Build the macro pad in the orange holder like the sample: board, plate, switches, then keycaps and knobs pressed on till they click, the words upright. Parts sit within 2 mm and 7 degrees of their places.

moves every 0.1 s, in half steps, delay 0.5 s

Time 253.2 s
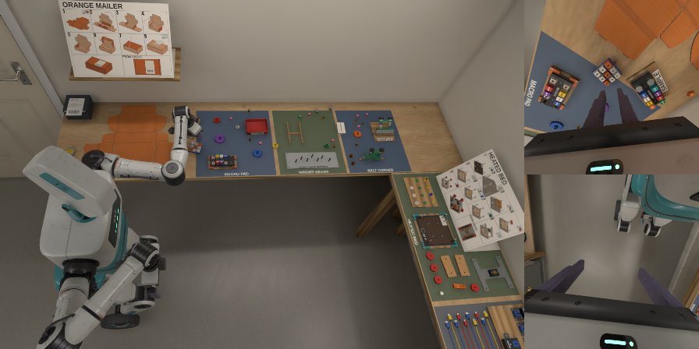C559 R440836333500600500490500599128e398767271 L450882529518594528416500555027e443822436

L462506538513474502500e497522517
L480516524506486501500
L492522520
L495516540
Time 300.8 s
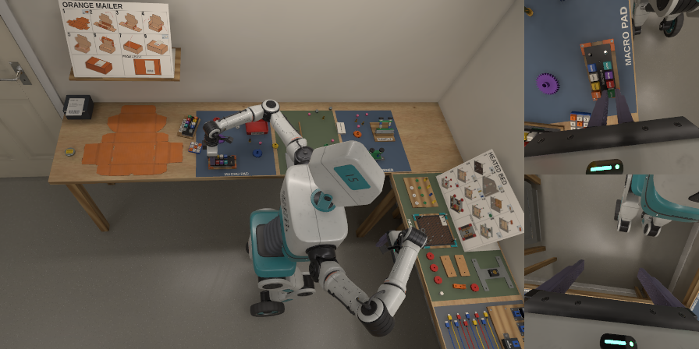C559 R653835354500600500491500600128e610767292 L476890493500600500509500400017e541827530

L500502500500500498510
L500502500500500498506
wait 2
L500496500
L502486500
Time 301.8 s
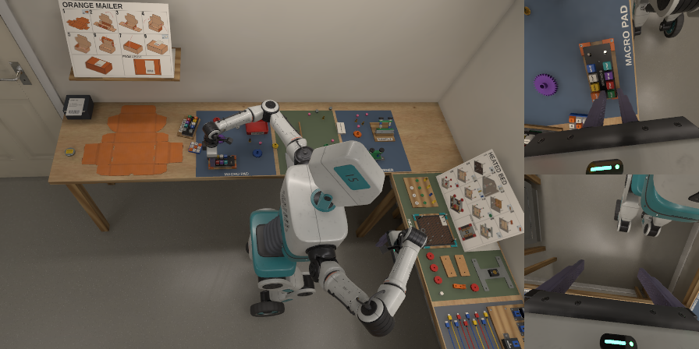C559 R653835354500600500491500600128e610767292 L476891493501600500509500400023e541827530

L500498500
L500500500500500500477
hold
hold
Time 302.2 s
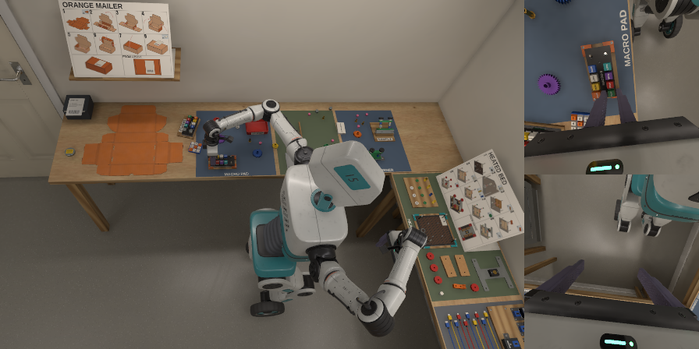C559 R653835354500600500491500600128e610767292 L477887493501600500509500400023e542826530

hold
hold
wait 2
L500506500
L500512500
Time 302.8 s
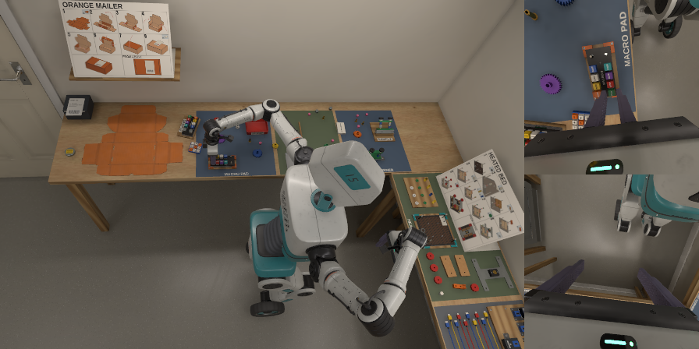C559 R653835354500600500491500600128e610767292 L477886493501600500509500400015e542826530

L500520500
L500524500
L500526500
L500532502
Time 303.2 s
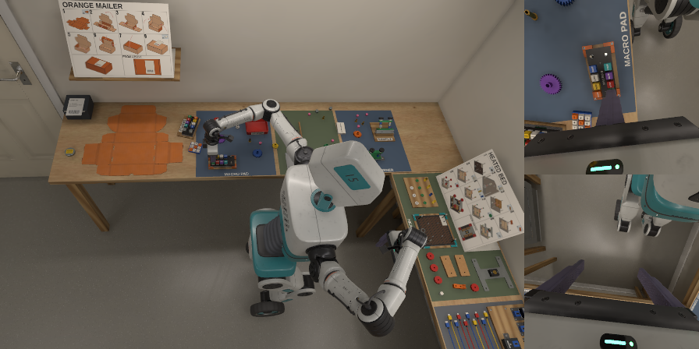C559 R653835354500600500491500600128e610767292 L477887493501600500509500400000e542826530

hold
L500530502
hold
hold
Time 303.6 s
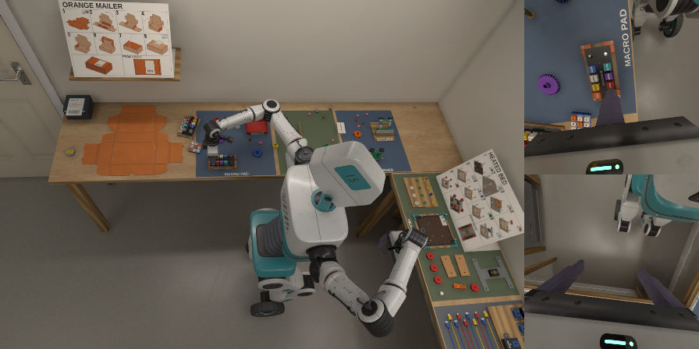C559 R653836354500600500491500600128e610767292 L477889493500600500509500400000e542827530

L500514502
L500498502500500500529
L500484502500500500500
L502472502
L507470505500502500500
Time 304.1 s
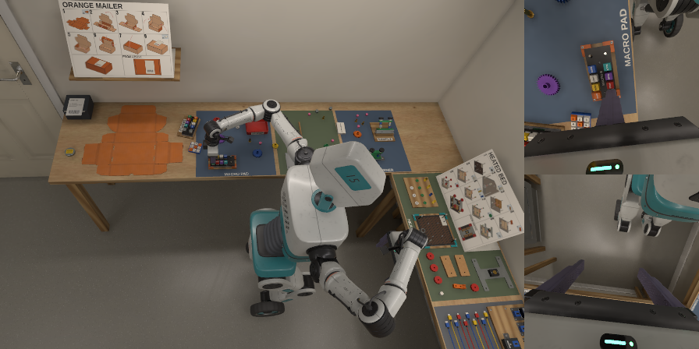C559 R653836354500600500491500600128e610767292 L477889493500600500509500400000e542827530

L517474513500506500500
L540486529500512500500
L563496545500518500500
L582500560500526500500
